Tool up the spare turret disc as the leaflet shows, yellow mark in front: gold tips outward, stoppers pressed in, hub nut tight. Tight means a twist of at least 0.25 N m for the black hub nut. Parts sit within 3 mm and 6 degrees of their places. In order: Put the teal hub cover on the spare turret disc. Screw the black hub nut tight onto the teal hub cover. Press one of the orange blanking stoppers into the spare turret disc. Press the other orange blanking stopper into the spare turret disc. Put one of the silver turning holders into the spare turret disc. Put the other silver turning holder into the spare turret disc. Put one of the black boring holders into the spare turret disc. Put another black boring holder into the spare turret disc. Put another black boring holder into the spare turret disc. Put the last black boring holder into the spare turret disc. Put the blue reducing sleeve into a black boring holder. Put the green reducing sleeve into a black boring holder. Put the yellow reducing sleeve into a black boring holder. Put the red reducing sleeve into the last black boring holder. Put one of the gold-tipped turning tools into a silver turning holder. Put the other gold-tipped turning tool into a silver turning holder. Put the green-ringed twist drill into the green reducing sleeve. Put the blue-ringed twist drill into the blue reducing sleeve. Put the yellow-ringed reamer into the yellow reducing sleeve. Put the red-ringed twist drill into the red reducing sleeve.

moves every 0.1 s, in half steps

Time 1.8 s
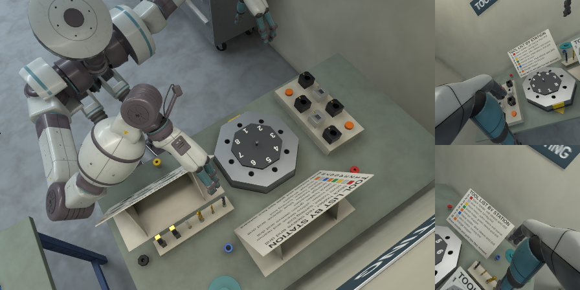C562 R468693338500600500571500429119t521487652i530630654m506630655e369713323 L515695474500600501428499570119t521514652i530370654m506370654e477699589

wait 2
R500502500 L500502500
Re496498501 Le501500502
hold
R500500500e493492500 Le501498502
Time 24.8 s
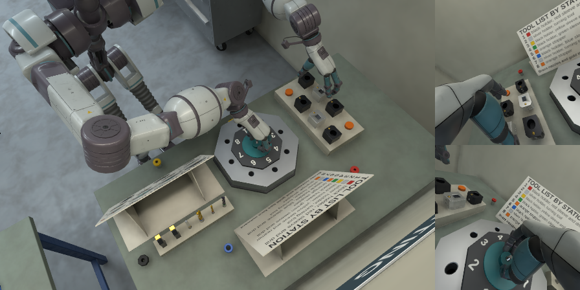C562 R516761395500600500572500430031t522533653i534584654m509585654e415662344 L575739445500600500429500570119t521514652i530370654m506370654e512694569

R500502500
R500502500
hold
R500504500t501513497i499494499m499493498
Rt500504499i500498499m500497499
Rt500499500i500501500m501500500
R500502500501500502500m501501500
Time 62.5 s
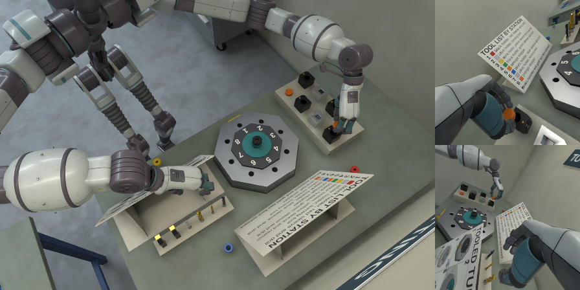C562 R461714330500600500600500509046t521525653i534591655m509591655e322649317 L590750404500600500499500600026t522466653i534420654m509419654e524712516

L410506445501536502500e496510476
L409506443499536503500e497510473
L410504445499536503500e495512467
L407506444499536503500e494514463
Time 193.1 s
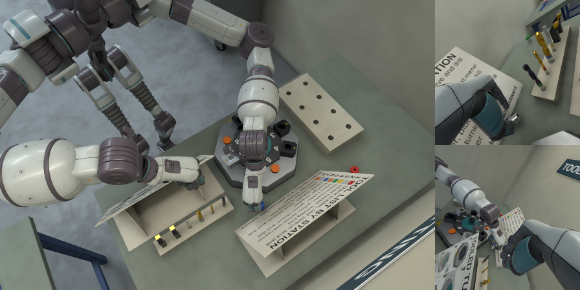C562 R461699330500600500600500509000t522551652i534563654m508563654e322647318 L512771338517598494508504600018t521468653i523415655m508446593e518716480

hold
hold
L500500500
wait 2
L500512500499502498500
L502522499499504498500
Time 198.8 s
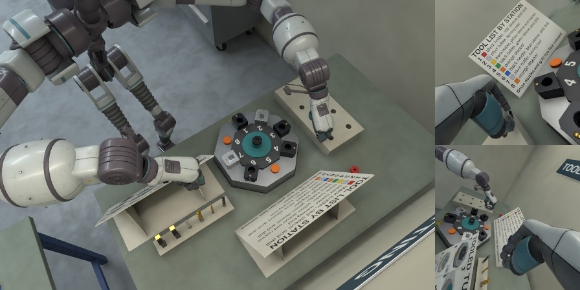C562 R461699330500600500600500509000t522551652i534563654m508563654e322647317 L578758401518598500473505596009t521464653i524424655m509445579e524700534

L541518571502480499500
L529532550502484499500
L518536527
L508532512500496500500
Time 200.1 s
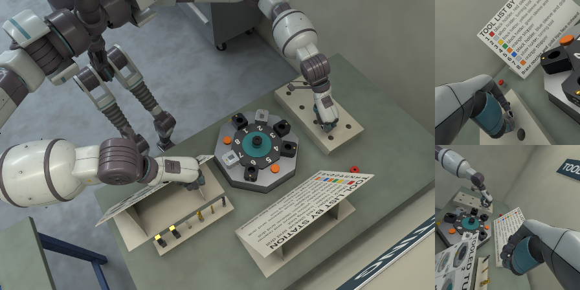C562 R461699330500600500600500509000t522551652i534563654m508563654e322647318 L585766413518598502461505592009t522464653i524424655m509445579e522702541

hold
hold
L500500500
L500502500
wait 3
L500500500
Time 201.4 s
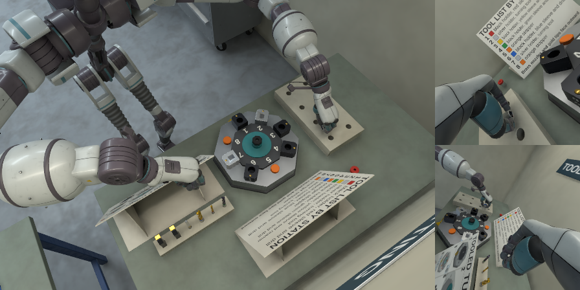C562 R461699330500600500600500509000t522551652i534563654m508563654e322647318 L585767413518598502461505592009t522464653i524424655m509445579e522702541

Lt501500500i500501500
Lt500501500i500499500
hold
Lt500501500i500499500
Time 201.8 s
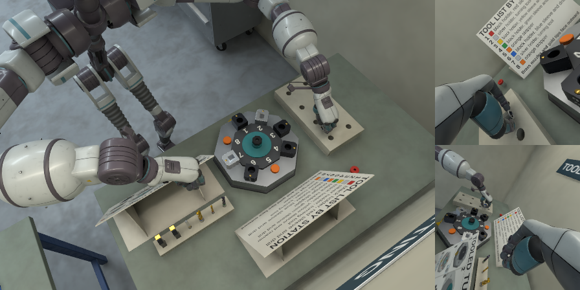C562 R461699330500600500600500509000t522551652i534563654m508563654e322647318 L585767413518598502461505592012t522466653i524422655m509445579e522702541

Li500499500
Lt500504500i499496500
Li499495500m500500502
Lt500502500i499495500m500501506
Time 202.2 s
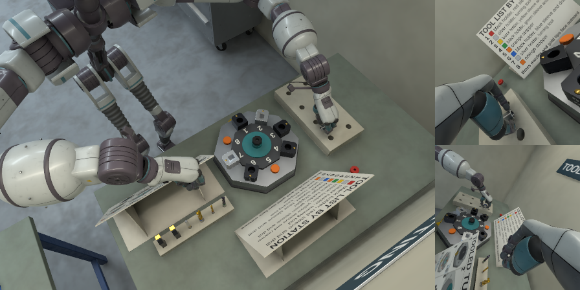C562 R461699330500600500600500509000t522551652i534563654m508563654e322647318 L585767413518598502461505592017t522469653i523419655m509445579e522702541

Lm500501505
L500496500m500501508
L500482500t500503500i500496500m500499505
L500468500t500505500i500494500m500499505
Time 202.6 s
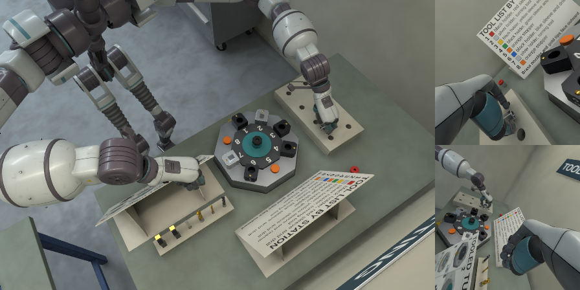C562 R461699330500600500600500509000t522551652i534563654m508563654e322647318 L585766413518598502461505592019t522469653i523415655m509446588e522702541

L500464500498500501500m500500503e503482505
L501472502497500507500i499498500m500500503
L508482504495500513500m500500502
L513492505492500520500m500500502
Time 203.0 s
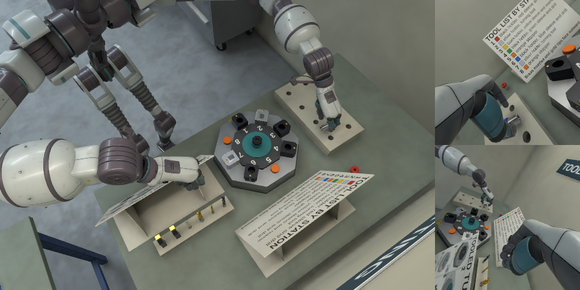C562 R461699330500600500600500509000t522551652i534563654m508563654e322647318 L585760414514599500461505592026t522474653i522410655m509445591e523699542

L519496507489500527500
L520496508486500533500
L520496508485502534500
L520496508485502534500
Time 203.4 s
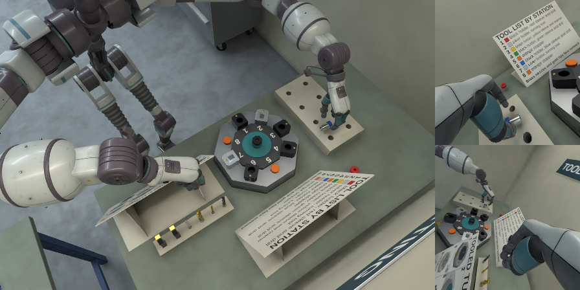C562 R461699330500600500600500509000t522551652i534563654m508563654e322647318 L588759415491599491460505592026t522474653i522410655m509446592e523701539

L520496508485500534500
L522496507485500534500
L522500507485500534500
L520500508486500533500
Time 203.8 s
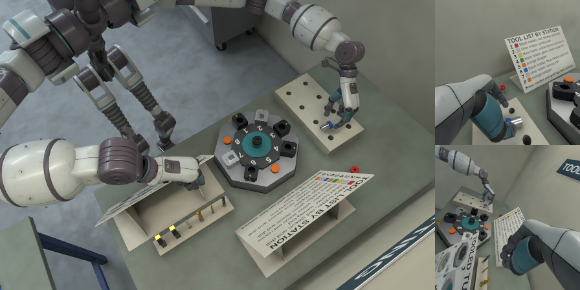C562 R461699330500600500600500509000t522551652i534563654m508563654e322647318 L591758416466592480459505591026t522474653i522410655m509446592e523705533

R500500500500498500500 L517500508487500531500
L512500504490500524500
L507508503494500516500e502502474
L504510502498500508500e502500484
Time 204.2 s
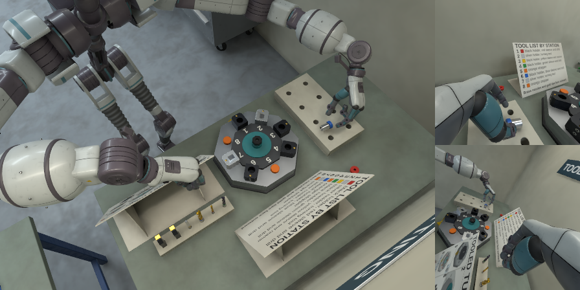C562 R461699330500600500600500510000t522551652i534563654m508563654e322647317 L593758417450583473458505591026t522474653i522410655m509446592e524708525

hold
L500504500
hold
hold
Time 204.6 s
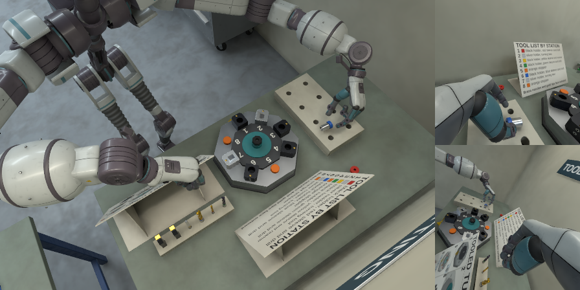C562 R461699330500600500600500510000t522551652i534563654m508563654e322647317 L594759417449582473458504591026t522474653i522410655m509446592e524708524

hold
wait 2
L498512501500498500500
L496524501
L496536501500498500500
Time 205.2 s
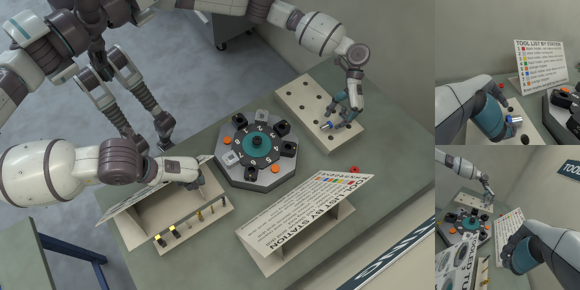C562 R461699330500600500600500510000t522551652i534563654m508563654e322647317 L593762417450582473457504590026t522474653i522410655m509446592e523709525

L500538500
L500534500
L500520500
L500508500
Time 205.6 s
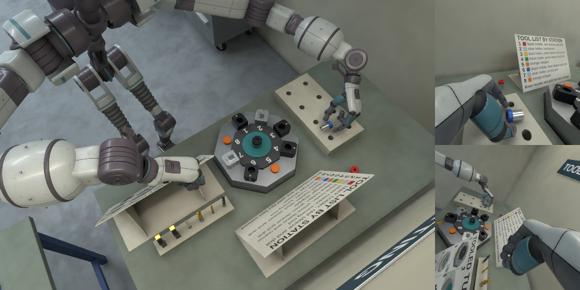C562 R461699330500600500600500510000t522551652i534563654m508563654e322647317 L593768417450582472457504590026t522474653i522410655m509446592e523712524

hold
hold
Lt500496500i501505500
L500502500t500495500i501507500
Lt500495500i501507500
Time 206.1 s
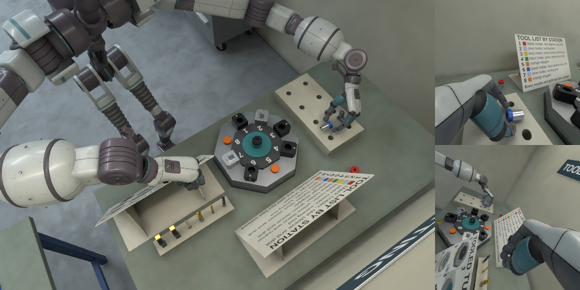C562 R461699330500600500600500510000t522551652i534563654m508563654e322647317 L593768417450582472457504590021t522471653i523414655m509446592e522712523

Lt500496500i501506500
Lt500496500i501506500
Lt499501500i500506500
Lt500497499i500504499
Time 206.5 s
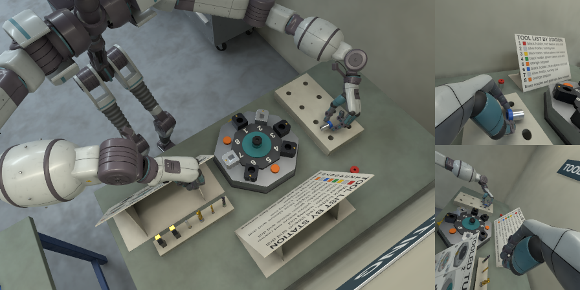C562 R461699330500600500600500510000t522551652i534563654m508563654e322647318 L593768417450582472457504590016t522468654i523420656m509446592e523712523

Lt501492498i501507497m500500497
Lt501487497i502510497m500501496
hold
Lt501488497i501511497m500500496
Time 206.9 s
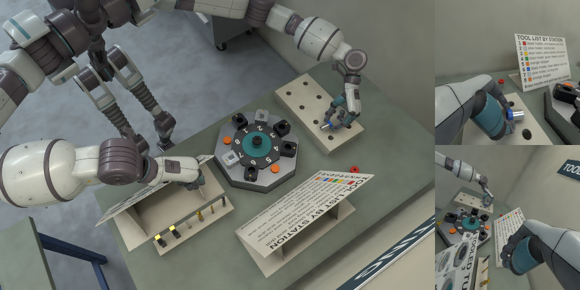C562 R461699330500600500600500510000t522551652i534563654m508563654e322647317 L593768417450582472457504590014t521467653i524421655m509446589e522712523

Lm500500496
Lm500500496
Lm500500496
L500498500
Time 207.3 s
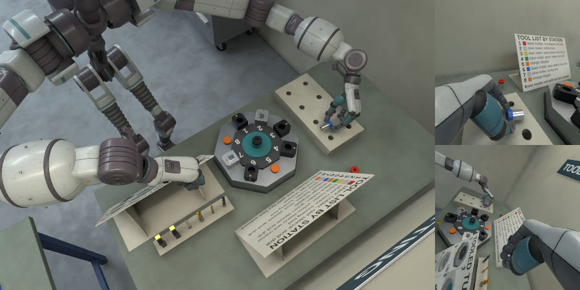C562 R461699330500600500600500510000t522551652i534563654m508563654e322647317 L593768417450582472457504590014t521467653i523421655m509446584e522712523

L500490500m500500496
L501484502
L501478502
L500476500m500499498
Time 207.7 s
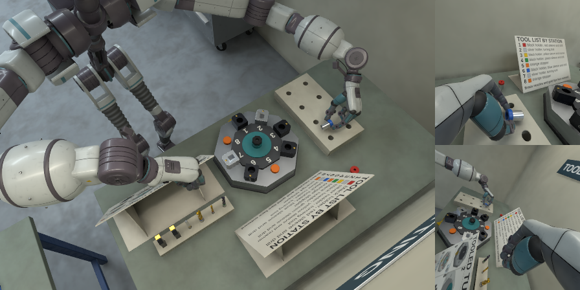C562 R461699330500600500600500510000t522551652i534563654m508563654e322647317 L593765417450582472457504590014t521467653i523421655m509446580e523711524

L500476500
L500474500e504484509
L496460498499500498500e504480517
L488448493495502496500e503480522
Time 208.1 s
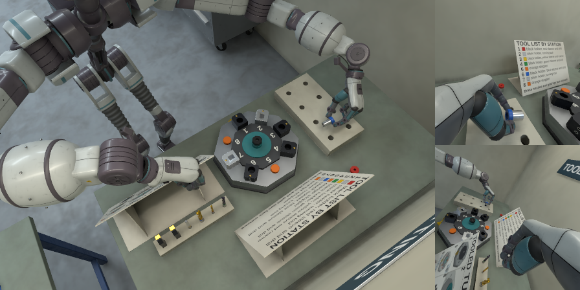C562 R461699330500600500600500510000t522551652i534563654m508563654e322647317 L593759417450582472457504590014t521467653i523421655m509445579e524708526

L475446488493506490500e498486530
L463456481490508485500e495496535
L451470473486512478500e491504540
L444484470484516472500
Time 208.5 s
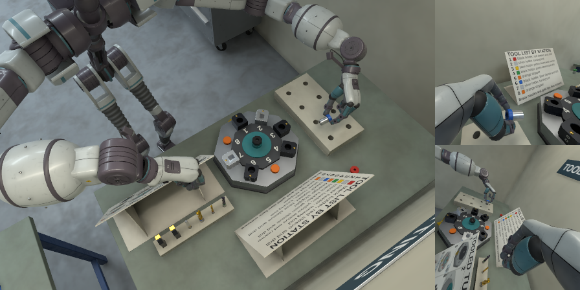C562 R461699330500600500600500510000t522551652i534563654m508563654e322647317 L586750413458585469464516592014t521467653i523421655m509445579e523707534

L439490466484518472500
L438490465484518472500
L435490464484518470500
L436492466484518470500
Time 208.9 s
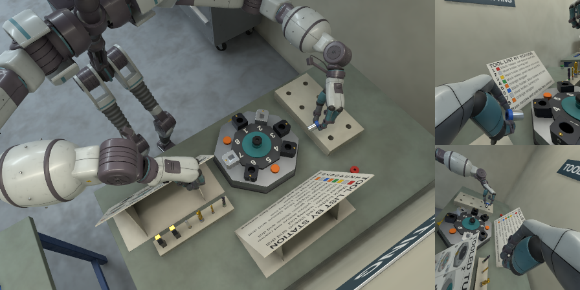C562 R461699330500600500600500510000t522551652i534563654m508563654e322647317 L573748405474589464482532593014t521467653i523421655m509445579e520710540

L436490466487518470500e492506520
L436492466487518470500e495504513
L438490465489518469500
L436494466489518469500
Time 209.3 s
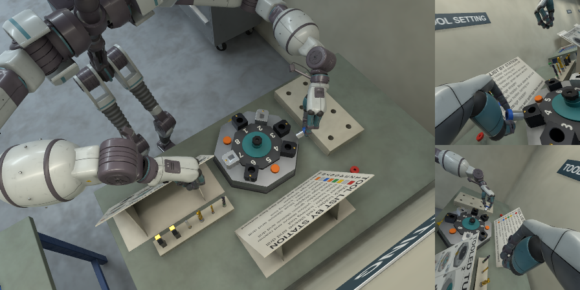C562 R461699330500600500600500510000t522551652i534563654m508563654e322647318 L560746397490590458503542591014t521467653i523421655m509445579e519711543

L436492466490518468500
L436492466493518468500
L435490464493518468500
L435494464493518468500e503500493
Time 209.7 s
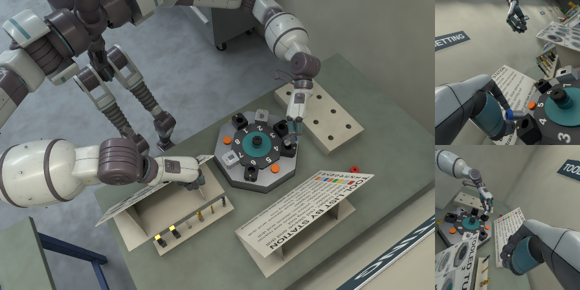C562 R461699330500600500600500510000t522551652i534563654m508563654e322647317 L547745390506588453525544586014t521467653i523421655m509445579e518713543

L438492465495518467500
L439492466497516466500
L436492466497516466500
L436494466497516466500t503488498m500499500
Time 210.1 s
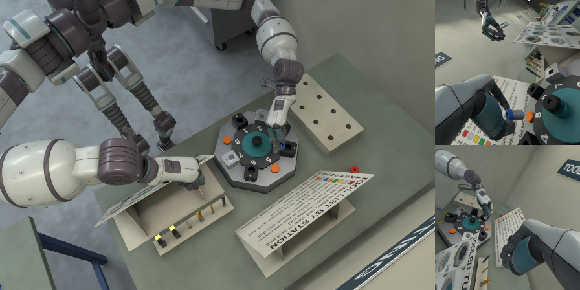C562 R461699330500600500600500510000t522551652i534563654m508563654e322647317 L535743382521583449546538580014t521467653i523421655m509445579e519713540

L435494464499516467500
L435492464499516467500
L438492465501516466500
L438494465501514466500
